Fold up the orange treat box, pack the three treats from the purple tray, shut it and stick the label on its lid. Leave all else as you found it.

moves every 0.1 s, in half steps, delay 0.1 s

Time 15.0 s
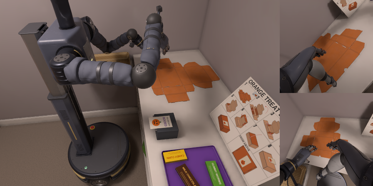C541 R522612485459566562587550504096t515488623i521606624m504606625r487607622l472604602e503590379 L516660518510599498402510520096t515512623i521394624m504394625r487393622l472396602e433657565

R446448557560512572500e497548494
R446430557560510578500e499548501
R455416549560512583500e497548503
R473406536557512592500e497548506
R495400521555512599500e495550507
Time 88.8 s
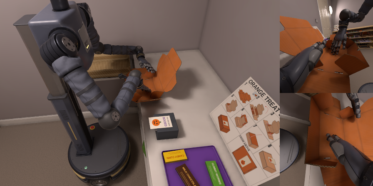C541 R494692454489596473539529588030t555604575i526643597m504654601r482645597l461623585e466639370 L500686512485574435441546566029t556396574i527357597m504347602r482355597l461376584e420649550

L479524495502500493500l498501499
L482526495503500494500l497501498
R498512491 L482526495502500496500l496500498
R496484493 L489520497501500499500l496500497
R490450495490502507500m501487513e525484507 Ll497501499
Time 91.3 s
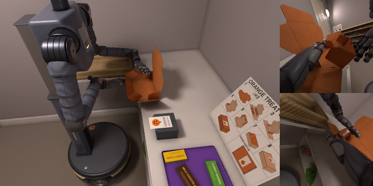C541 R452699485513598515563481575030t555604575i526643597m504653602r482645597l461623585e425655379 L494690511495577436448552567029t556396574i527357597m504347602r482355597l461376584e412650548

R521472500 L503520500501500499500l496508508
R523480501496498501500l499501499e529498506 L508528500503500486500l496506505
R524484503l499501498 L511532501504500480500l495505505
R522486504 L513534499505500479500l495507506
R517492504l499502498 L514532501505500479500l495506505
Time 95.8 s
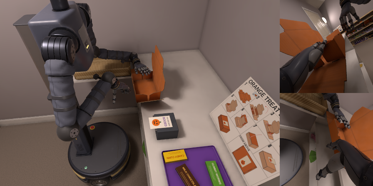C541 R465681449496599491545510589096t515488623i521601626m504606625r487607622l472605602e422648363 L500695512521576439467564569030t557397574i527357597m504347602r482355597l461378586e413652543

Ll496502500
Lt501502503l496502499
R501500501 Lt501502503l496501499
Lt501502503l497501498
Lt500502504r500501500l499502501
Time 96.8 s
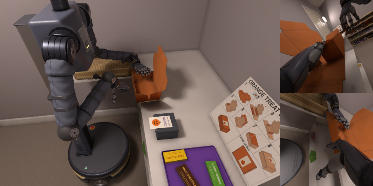C541 R465681449496599491545510589096t515488623i521601626m504606625r487607622l472605602e422648363 L499696511519577439465563569028t550394574i527357597m504347602r483355597l457377582e413652543

R518494454507476499500t500513501i500491499m500487500r500488500l500492504 L493512498501500510500l502503505
R524490435511468498500t500512500i500492499m500487500r500489500 L493510498501500516500t500502504
R526488430513466499500t500511500i500490500m500488501r500488500l501493503 L492510497501500516500l501504506
R527488432513466499500t500506500i500494500m500489500r500488500l501491503 L493510498501500513500l500507508
R529490433514468498500t500506500i500495500m500495500r500495500l501490503 Lt501501501l499507508
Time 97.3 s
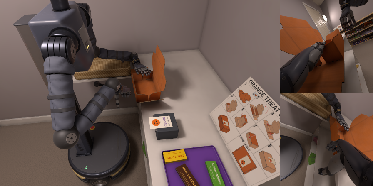C541 R469679437498600497525503597072t515504624i521591625m504591625r487593622l472596607e428636346 L498696511514577438461562568029t550396577i527357597m504347602r483356598l461374581e412652544

R530490435516470499500t500501500i500501500r500495500
R531492436518474499500t500511500i500495500m500498500l500497500e511430452
R537494439524478500500t500503500i500497500e502446466 Lt501501500l497506507
R539498442528482501500t500511500i500493500m500496500
R544498444531486501500t500497500i500499500m499499500 Lt501500500l497507508
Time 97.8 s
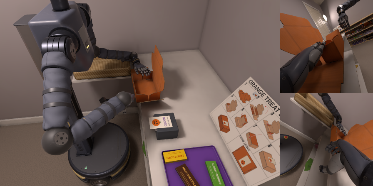C541 R477676420499599514499486599055t515513625i521583625m505584625r487583622l473585609e432616330 L497695511513577438461561568029t550396577i527357597m504347602r483356598l461375582e412652544

R546500447532490503500 Lt500499499l497506507
R549504458531496501500i500502500m500501500 Lt500499499l497507507
R547510474530504500500 Ll497507508
R544518495524514500500 Lt500500499l497508508
R545526513518524499500 Ll496507508
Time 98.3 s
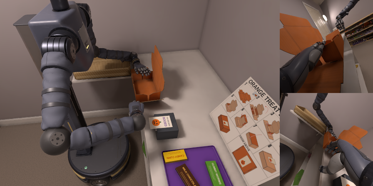C541 R490676408497591542493458591057t515511625i521582625m504583625r487583622l473585609e431618331 L497695511514577438461562568028t551395575i527357597m504347602r483356598l460375583e412652544

R544532525516530499500 L500514500501500510500l496509509
R544532528513534499500
R545520532510528499500 Lt501500500l497510510
R544500536507518499500
R533492530 Ll497509509
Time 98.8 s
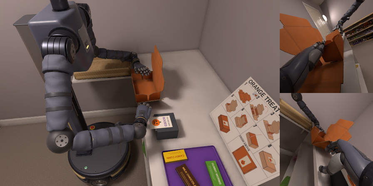C541 R502683414510584554516445582057t515511625i521583625m504583625r487583622l473585609e429630339 L497695511514577438461562569028t552395574i527357597m504347602r483356598l459376584e412652544

R516496515 Lt499500501
R504500504500502500500 Ll497510510
R501500501 Lt498500501
hold
hold
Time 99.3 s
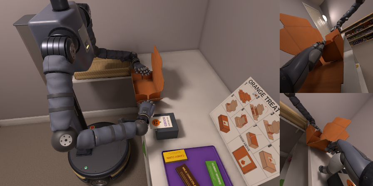C541 R506681418513583554519444581057t515511625i521583625m504583625r487583622l473585609e430632341 L497695511514577438461562569028t553395574i527357597m504347602r483356598l460377585e412652544

R503500503
R499484520503498500500
R500468538507496499500e510498499
R502464550511490498500
R506468551514484498500
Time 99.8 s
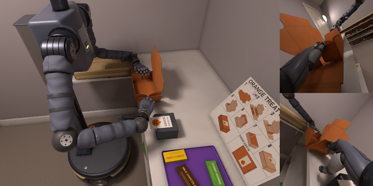C541 R505679421513582556518443580057t515511625i521583625m504583625r487583622l473585609e431632341 L497695511514577438462562569028t552395574i527357597m504347602r483356598l460377585e412652544

R512474554516478499500
R516482553516474499500 Ll497510509
R517488552514470501500
R520492552514468501500
R517496552511472501500
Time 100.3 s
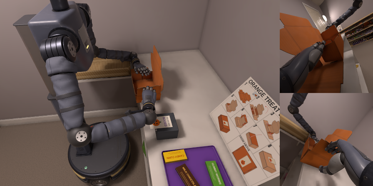C541 R507671436500573569500431573057t515511625i521583625m504583625r487583622l473585609e442638351 L497695511514577438462562569028t552395574i527357597m504347602r483356598l460378586e412652544

R512500552506480500500m499500500 Ll497508508
R503506548501490501500
R498512545499498501500 Ll497508508
R497518544494500500500i500502500e509504516
R497522541489500497500m501500500
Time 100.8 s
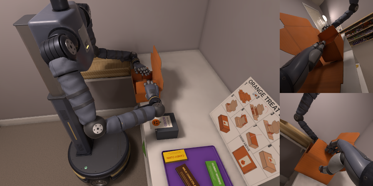C541 R508671449489569572489427568056t515511625i521581625m503583625r487583622l473585609e452642362 L497695511514577438462562569028t552395574i527357597m504347602r483356598l460377585e411652544

R500520530480500496500 Ll497508508
R502514517475502496500m501502501
R504512510472502496500
R501512510470500497500m500502501 Ll497508508
R502510511470500497500
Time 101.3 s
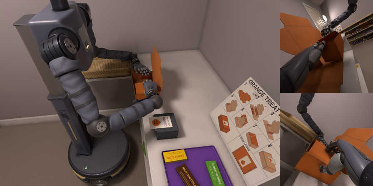C541 R507675455492581558487441580057t515511625i521583625m505582625r487583622l473585609e456640362 L497695511514577438462562569028t552395574i527357597m504347602r483356598l460376584e412652544

R502510511472500496500m499502500
R503508506482500498500
R503504503 Ll497509508
hold
Ll497509508
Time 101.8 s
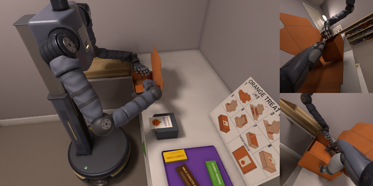C541 R507677456494591542486458590058t515511625i521583625m504584625r487583622l473585609e461637361 L497695511514577438462562569028t552395574i527357597m504347602r483356598l460377585e412652544

Rm500499501 Ll497509508
R504504502499500499500t500504500i500496500m500496500r500496500l500495500 Ll497510509
R504512504492500494500t500505500i500495500m500495500r500495500l500494500 Ll497508508
R503520506485500492500i500495500m500495500r500495500l500494500
R503520506482502489500t500504500i500495500m500495500r500495500l500494500
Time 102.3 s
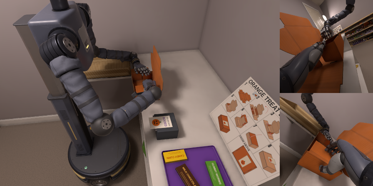C541 R507678457496592540485460590053t515513625i521581625m504583625r487580622l473581609e461637361 L497695511514577438461562569028t552395574i527357597m504347602r483356598l460378586e412652544

R504520504481502488500t500504500i500495500m500495500r500495500l500494500
R504522504481502488500t500507499i500497499m500499499r500497500l500498500
R505522506482502484500
R505526506483504478500t500507499i500496500m500498500r500497500l500499500
R505528506484506471500
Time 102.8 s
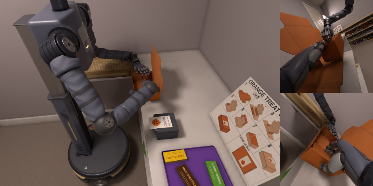C541 R507683457508597524483478596044t516518624i521576625m504578625r487574622l473576609e463636361 L497695511514577438461562569028t552395574i527357597m504347602r483356598l460377585e412652544

R508528506486506467500
R508526506485506465500t500507500i500496500m500498500r500498500l500498500
R508526506486504467500t500508499i499495499m500498499
R507524505490504468500t500509498i499494499m500497499r500498500l500498500
R506518503497502479500t500511498r500498500l500498500 Ll498508508
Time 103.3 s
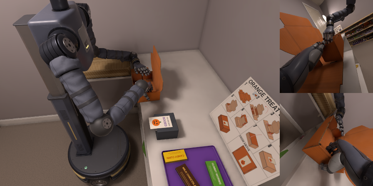C541 R510689457537592510484496599038t516521624i521573625m504575625r487571622l473573609e459638362 L497695511514577438461562569028t552395574i527357597m504347602r483356598l460377585e412652544

R506510500503498489500t500511498i500496500m500498500
R506508497507496496500t501512498i500496500m500498500
R504506496507494499500t501513498i500495500m500497500r500499500l500499500
R504506496508494500500t501513498i500493499m500497500r500498500l500498500
R504506496511494501500t501513497i500492498m500497499
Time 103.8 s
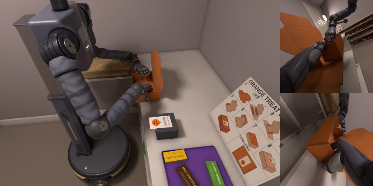C541 R510690456547587512482496598030t515526623i521570625m504571624r487569622l472571609e456639359 L497695511514577438461562569028t552395574i527357597m504347602r483356598l461377585e412652544

R504504496514492501500t502514497i500491498m500496500r500497500l500497500
R504504496514492501500t502514497i500490498l500497500
R503504494511494501500t502514497i500489497m500497500 Ll497509508
R505504493511494501500t502515496i499486496m500496499r500498500l500498500
R503506494511494501500t502515496i499484496m500495499r500498500l500498500
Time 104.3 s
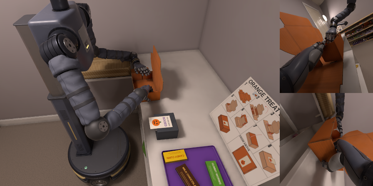C541 R511691455547585524476486596022t515531623i521569625m504567624r487565622l472567609e457635355 L497695511514577438461562568028t552395574i527357597m504347602r483356598l461377585e412652544

R505504493510494502500t502516495i499483495m500494498r500498500l500498500e510484488 Ll496508508
R503504494506496500500t503516495i500482495m500493498r500496499e509488492 Ll496507507
Rt503517494i500480494m500492497r501495498l500498500
hold
R503504500t503519494i499481494m501493498r500496499
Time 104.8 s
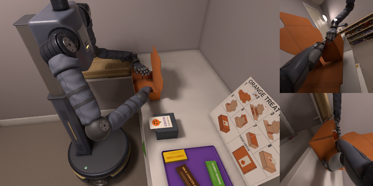C541 R511691454546583531473480594017t515534622i521567625m504565624r487563622l472565609e459632352 L497695511514577438461562568028t552395574i527357597m504347602r483356598l460377585e412652544

Rt503520493r500497499l500499500
Rt503521492i499483494m501494498r500497499l500499500
Rt504522492i499483494m500493498r500496499l500498500
Rt504522491i499483494
Rt504523490i499483493m500493497l500498500
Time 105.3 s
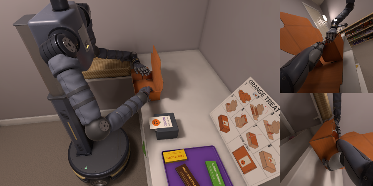C541 R511691453546583531473480594010t515537622i521561625m504561623r487561621l472563609e459632352 L497695511514577438461562568028t552395574i527357597m504347602r483356598l460377585e412652544

R501502504t505524489i500484494m500494498r501497499l501497500
Rt505525489r501497499
Ri500485494m500495498
Rt505526488l500498499 Ll497509508
hold
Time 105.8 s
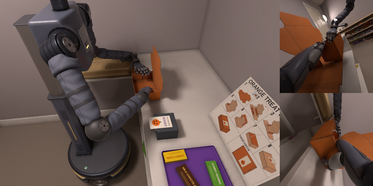C541 R511691453546583531473480594004t515538622i522557624m504558623r488559620l472561609e459631352 L497695511514577438461562568028t551395574i527357597m504347602r483356598l460377585e412652544

hold
Ll497509508
R501504504t504520492i499489496m500496499r500498500
R501508504t503514495i499492497m500498499r500499500 Ll497509509
R501512504t503509498i499495498m500499500l500499500
R501516504t503506499i499496499m501500500 Ll497508508
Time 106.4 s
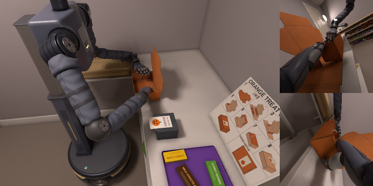C541 R511691453547583531473480594005t515538622i521557624m504558623r488559621l472561609e459631352 L497695511514577438461562569028t551395574i527357597m504347602r483356598l460378586e412652544

R501520504t503504499i500497499m500501500 Ll498507507
R501522504t503504499i500498499r499500500l501499500 Ll498507507
R503522503t503504499i500499499m500502501
Rt503503499r500501501
Rt501504499i500500501
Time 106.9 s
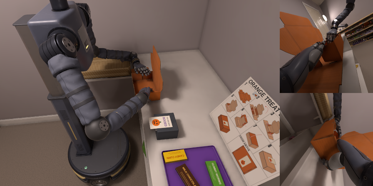C541 R511692453546583532473479594008t515536623i521557624m504560624r487559621l472560609e459632353 L497695511514577438461562568028t551395574i527357597m504347602r483356598l460377585e412652544

R501518501
Rt501504499r500499500
Rm500501500
R504514502499500499500t501502499
R506504500494502500500t500501500m500499500r500501500 L501516499
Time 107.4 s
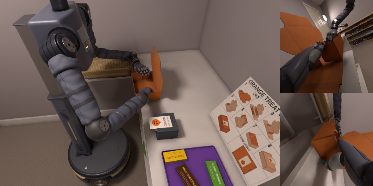C541 R511692453545584531473479594009t514536623i521558625m504561624r488559621l472560609e459632353 L497695511514577438461562569028t551395574i527357597m504347602r483356598l460377585e412652544

R508492500492504500500t500499500i500501500m500501500r500502500l500501500 Ll498508508
R510480499491504502500t500497500i500503500m500502500r500504500l500503500
R508464500491504508500t500496500i500504500m500504500r500505500l500503500 L500510500
R504452502489504518500t500493501i500508500m500507501r500509500l500509500 L500494497
R501444501487504528500t501484501i500517500m500515501r500510500l500515500 L502480496t501500500
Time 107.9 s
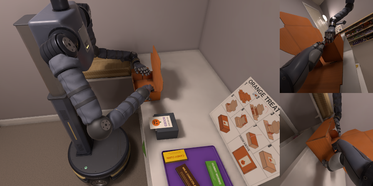C541 R512687453542588523477486596015t514532623i521562625m504564624r488563621l473563609e460631353 L497695511514578438461561569028t551395575i527357597m504347602r483356598l460378586e412652544

R500442503486504532500t501484501i500516500m500514501r500515500l499517500 L502470496t503500500l498506506
R498444507484504533500t501487500l500511500 L502470496t504501500l499504503
R495450518483504532500m500504500l500505500 L500482497l502497498
R491464538480504529500t500497500 L500494500l502495495
R487484563478506526500 Ll502494494
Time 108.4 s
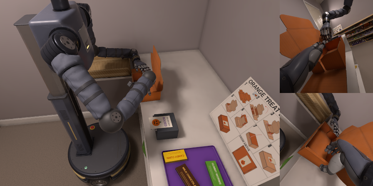C541 R510673455515599508484494599049t515515624i521579625m504579625r487580622l472581609e471626357 L497689510511578439458560569029t555396575i527357597m504347602r483356598l459383592e410651545

R485508576476506519500 Ll501497496
R487538563481506512500
R491562541488504508500 Ll499496496
R494582517
R497586503
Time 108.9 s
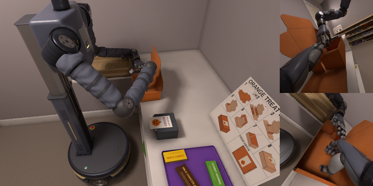C541 R507681470501600491488509599050t515514624i521579625m504579625r487580621l472582609e481629377 L497689510510578438458560569029t555396575i527357597m504347602r483356598l461380589e410651545

R500570497 Ll500498497
R502544493e493506498 Ll500498497
R503520476500502500500
R502516452497504500500i500502501 L484498501504498502500l499498497
R503516441 L448492496518490508500
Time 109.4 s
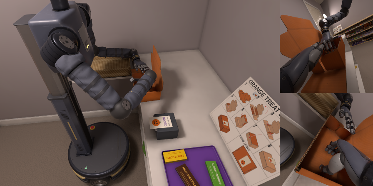C541 R507692468501600493489507599053t515514624i521584625m504579625r487580621l472582609e478633378 L497688510511578439458559569029t555396575i527357597m504347602r483356598l461379588e410651545

R501516439494502500500m499500500 L413484490529484511500
R499516439494502500500t500502500i500498500 L397478488531482513500
R497518440494502500500t501507500i500496500m500498500 L399476490531482513500l500498497e380454496
R498518442494502500500t501511499i500494500m500497500 L404476487531482513500e387450486
R500518441494502500500t501507499 L421480485526486511500e409454483
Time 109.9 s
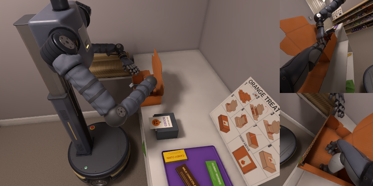C541 R507692455501600494492506599048t515519624i521586625m504579625r487580621l472582609e474631367 L472684509509592463442535574029t555396575i527357597m504347602r483356598l460379588e382643547

R499518439494502500500t500501500m500499500 L459488491514494506500
R498518445493502501500t500496500m500501500 L492496497504498502500
R499518466493502501500t500494501i500493501
Rt500494500
R499518487m500501500
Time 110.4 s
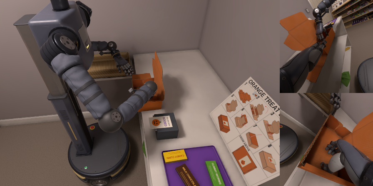C541 R507692446500600495494505600045t515521624i521586625m504578625r487580621l472582609e470628359 L465682508507596472437526573029t555396575i527357597m504347602r483356598l461379588e370637544

Rt500496500i500495500m500501500
hold
Rt500496500
L502500496
hold
hold
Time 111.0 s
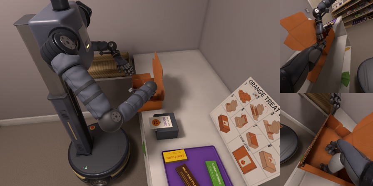C541 R507692446501600494494506600049t515518624i521585625m504578625r487580621l472582609e470628359 L464682508507596472437526573029t555396575i527357597m504347602r483356598l461379588e370637544

hold
R499518487 L487512498501488507500
R499518490 L473526497501474513500
R498518491 L468532494499468514500
R497518494 L469532493501468513500
